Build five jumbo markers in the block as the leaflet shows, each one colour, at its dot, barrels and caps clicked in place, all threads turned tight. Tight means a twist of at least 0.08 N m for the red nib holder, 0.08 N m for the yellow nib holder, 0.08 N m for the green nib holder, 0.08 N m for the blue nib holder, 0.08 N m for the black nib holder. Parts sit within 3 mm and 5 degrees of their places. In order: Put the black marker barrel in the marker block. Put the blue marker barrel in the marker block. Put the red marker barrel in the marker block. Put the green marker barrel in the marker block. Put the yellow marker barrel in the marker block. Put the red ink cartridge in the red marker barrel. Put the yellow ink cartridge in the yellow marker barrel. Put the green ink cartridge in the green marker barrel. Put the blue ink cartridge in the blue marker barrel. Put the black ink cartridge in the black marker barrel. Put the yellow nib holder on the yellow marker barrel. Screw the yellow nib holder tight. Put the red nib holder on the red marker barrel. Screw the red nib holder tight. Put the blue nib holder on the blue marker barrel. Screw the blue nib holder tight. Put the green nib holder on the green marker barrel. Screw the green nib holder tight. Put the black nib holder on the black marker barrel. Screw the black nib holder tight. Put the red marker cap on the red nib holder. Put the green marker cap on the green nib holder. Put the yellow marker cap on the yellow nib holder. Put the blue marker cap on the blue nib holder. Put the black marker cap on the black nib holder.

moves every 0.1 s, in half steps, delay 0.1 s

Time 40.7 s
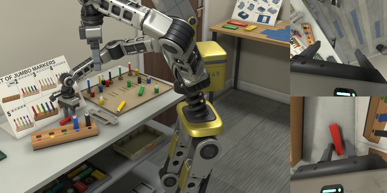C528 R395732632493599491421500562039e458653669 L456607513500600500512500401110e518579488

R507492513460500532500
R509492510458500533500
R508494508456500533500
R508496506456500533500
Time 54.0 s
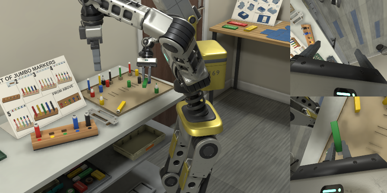C528 R495711693491587451402500518020e560624709 L456607514500600500512500401110e518578488

B499500501
B499500508
B500500520
B501500535
R498500499500498500500 L500500498 B500500549
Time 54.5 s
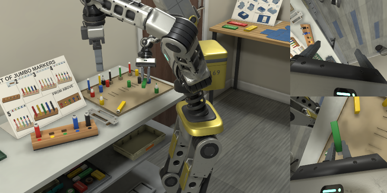C528 R493711692492587451401500516020e557624710 L459607511500600500515500401110e521578487

R498500499 L501500498 B500500560
B500500568
B500500573
R498500499 B500500574
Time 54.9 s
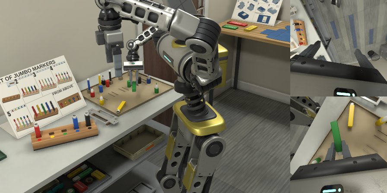C528 R476711681501587450400500498020e536624710 L473607498500600500531500405110e539578484

L502500500 B500500572
B500500566
L500500500 B500500558
B500500547
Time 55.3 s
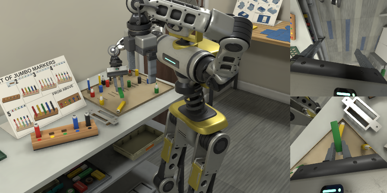C528 R458711664512587452403500477020e510624705 L494607484500600500551500414110e562578485

R500500502 L498500500 B500500534
B500500519
R500500502
R502500501 L497500503
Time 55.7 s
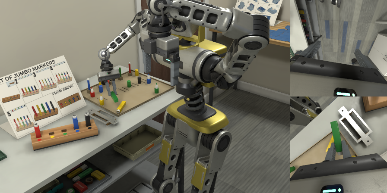C528 R451711654517587453406500466020e498624701 L506607479500600500560500420110e573578488

hold
L500500500
hold
hold
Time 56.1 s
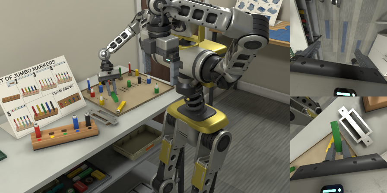C528 R451711655517587453406500467020e499624701 L506607480500600500560500420110e572578488

hold
R476496487500512492500
R453492474500526484500
R443492468500540475500
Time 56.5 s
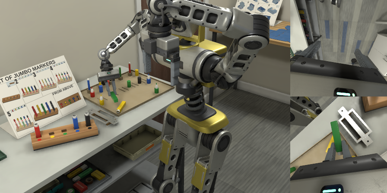C528 R449711654517586453405502470020e497624701 L506607480500600500560500420110e573578488

R445490468501550469500
R449490469501554463500
R451490468503554460500
R450490465503554460500
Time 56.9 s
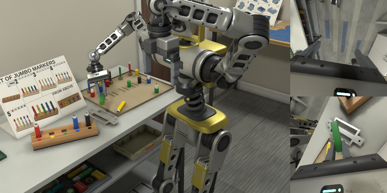C528 R438709647519583447403524503020e484626699 L506607480500600500560500420110e573578488

R452490464503554460500
R452488464504552458500
R452488464504552458500
R454490462504550456500
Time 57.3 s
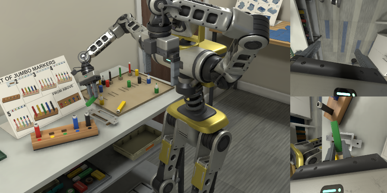C528 R427707639522578441423551539020e473627695 L506607480500600500560500420110e573578488

R456490461504550456500
R456488461506548455500
R456488461505548453500
R457488459505548452500
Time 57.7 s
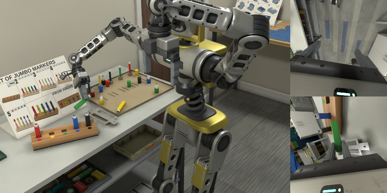C528 R417704631524572435463568563020e464631691 L506607480500600500560500420110e573578488

R459488456507546451500
R460488454507544451500
R462488454507544451500
R464488451506544449500
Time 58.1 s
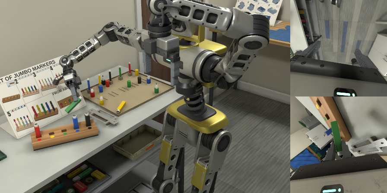C528 R409702622526566430512570570020e455635685 L506607480500600500560500420110e573578488

R466486451506542447500
R469488448508540447500
R473490447508540447500e465506465
R476490444508540447500e469506464
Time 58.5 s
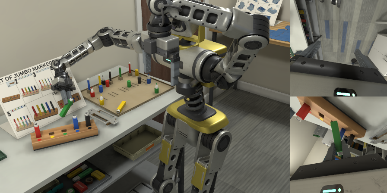C528 R401699611528560425557553563020e448639678 L506607480500600500560500420110e573578488

R478490443510538446500
R488498439509534444500
R491502436508532447500
R499516451505524462500
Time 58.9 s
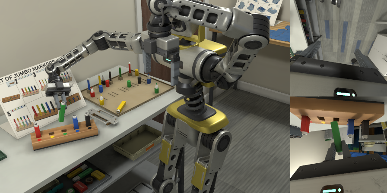C528 R397697599529553420587519545020e442641670 L506607480500600500560500420110e573578488

R503526468503514479500
R503520487
hold
R500500500500500500500
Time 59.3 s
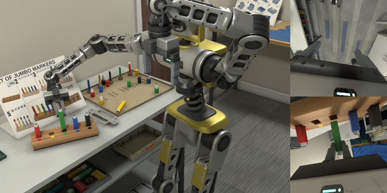C528 R397701591530550418594500534020e439643665 L506607480500600500560500420110e573578488

hold
R500502500
R500510502
R502518501
R502520500
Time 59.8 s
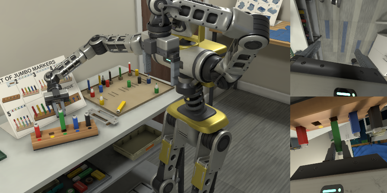C528 R397703591530550418594500534020e439644665 L506607480500600500560500420110e573578488

R500520500
R498524500
R500530500
R500532500502500500500
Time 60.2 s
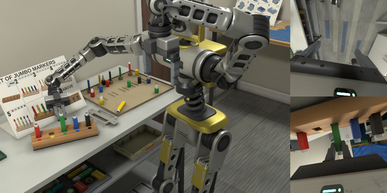C528 R397708591530549418594500535020e438646663 L506607480500600500560500420110e573578488

R500532500
R500530500
R500530500
R500524500
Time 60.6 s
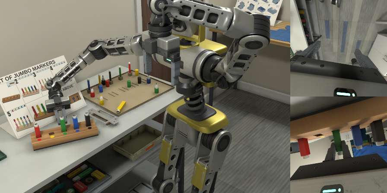C528 R397713591530549418594500534020e438649661 L506607480500600500560500420110e573578488

R500516502
hold
hold
hold
R500506500
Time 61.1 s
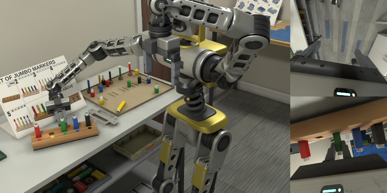C528 R397714591530549418594500534020e437650660 L506607480500600500560500420110e573578488

R500502500502500500516
hold
R500500500
hold
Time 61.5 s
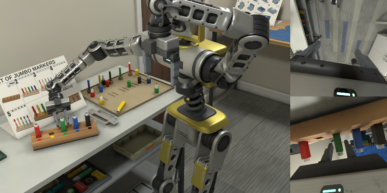C528 R397714591530549418594500534036e437650660 L506607480500600500560500420110e573578488

R499496504
R493486522500500502500
R493476541503496505500
R513478553509482520500
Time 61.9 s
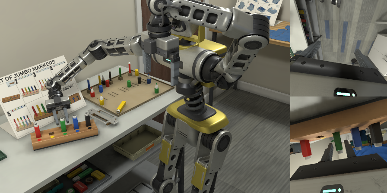C528 R396712594530550419594500535036e438649661 L506607479500600500560500420110e573578488

R537488553515466536503
R548494548518458541500
R551500539520454540500
R552502535519450537500
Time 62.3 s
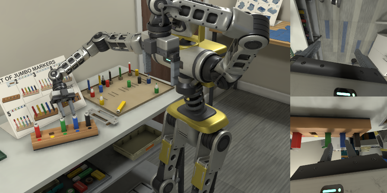C528 R404709605534566433580517557039e442642670 L506607480500600500560500420110e573578488

R551502533519448535500
R551504533518446531500
R549504534517444529500
R551504533516442525500
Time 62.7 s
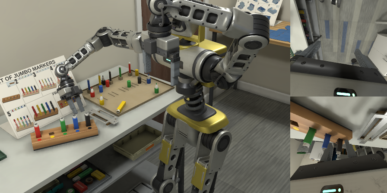C528 R415710612536583457546524585039e447638677 L506607480500600500560500420110e573578488

R551502531517442521500
R551502533518440516500
R551502531518440514500
R551502531517438510500
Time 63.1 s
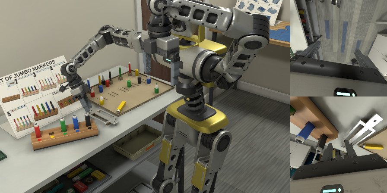C528 R426711619536592485501516599039e449636680 L506607480500600500560500420110e573578488

R551504533518438506500
R551504533519438502500
R549504532520438499500
R549502532519440495500
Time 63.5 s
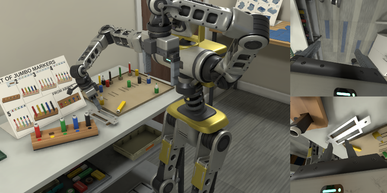C528 R437711626532594513456503590039e450636680 L506607480500600500560500420110e573578488

R549502532520440491500
R549504534522440489500e481506482
R549506534523442484500e477506475
R547506534523444482500
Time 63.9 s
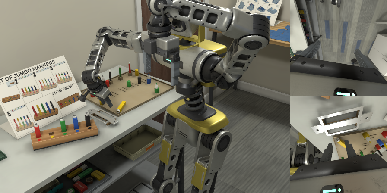C528 R447712633526588541421495561039e447638677 L506607480500600500560500420110e573578488

R546510536524448480500
R537516534519462483500
R525520529510478489500
R514514517
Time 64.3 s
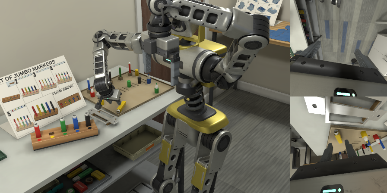C528 R456715640519577560405499532039e443640672 L506607479500600500560500420110e573578488

R506506507501498498500
R500502500500500500500
hold
R500502502
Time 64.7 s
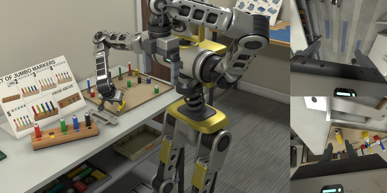C528 R457716642519577561404500530039e443641672 L506607480500600500560500420110e573578488

R503514512
R508530523
R510540533
R510542535
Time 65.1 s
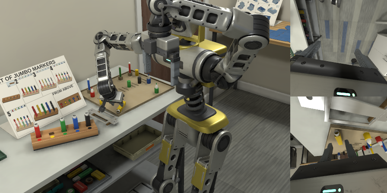C528 R458720645519577561405500530039e444642673 L506607480500600500560500420110e573578488

R509538531
R508532525
R507522519
R505516513
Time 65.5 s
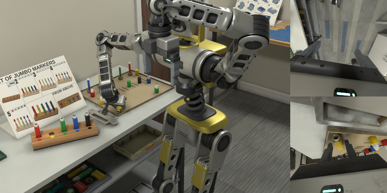C528 R460728651519577561405500530039e446643675 L506607480500600500560500420110e573578488

hold
hold
hold
R500500500500500500461
hold
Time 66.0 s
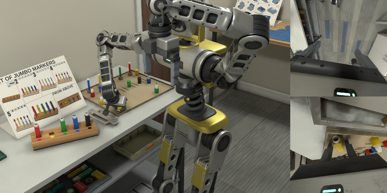C528 R460730653519577561405500530039e446643676 L506607480500600500560500420110e573578488

hold
hold
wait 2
R498472499498500499500
R493442496493500498500
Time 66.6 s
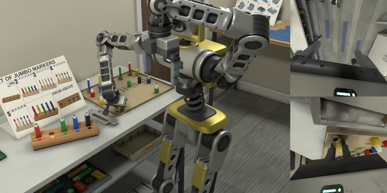C528 R460730653519577561405500530020e446643676 L506607480500600500560500420110e573578488

R478422487482498494500
R461416476471494489500
R440424465459492485500
R425436454453490484500
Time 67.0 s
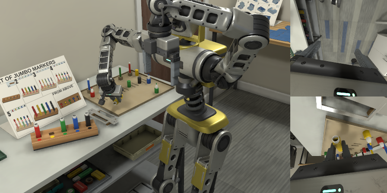C528 R456715650521583551404508527020e455636685 L506607480500600500560500420110e573578488

R413448447450488487500
R408458444450488489500
R408466440449488492500
R407470436449488494500
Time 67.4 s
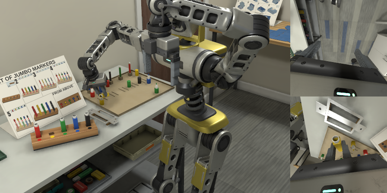C528 R438703639528594521404525514020e459633687 L506607480500600500560500420110e573578488

R406474434450488496500
R406478432448488498500
R407482428447488502500
R408486425448488504500e457500457 Le500500500
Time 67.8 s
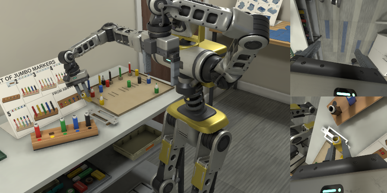C528 R418697625531594488405531494020e452634682 L506607480500600500560500420110e573578488

R410490423450488506500
R411492420448490508500
R418500415449492510500
R421506412449494512500
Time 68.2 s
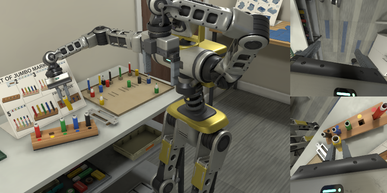C528 R399694608531584456405522475020e442635671 L506607480500600500560500420110e573578488

R435520411456494513500
R451536417462496511500
R474546444475498508500
R492548473488500503500
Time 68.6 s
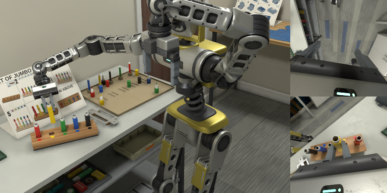C528 R384698590527567431406504467020e434643655 L506607479500600500560500420110e573578488

R500530492496500501500
R501512498
hold
hold
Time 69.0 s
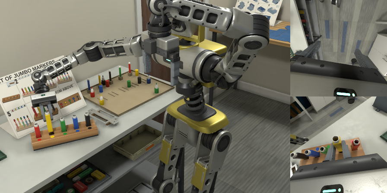C528 R383704586526564427406500467020e433647651 L506607480500600500560500420110e573578488

R502512501
R504520501500498500500
R502524501
R500522500
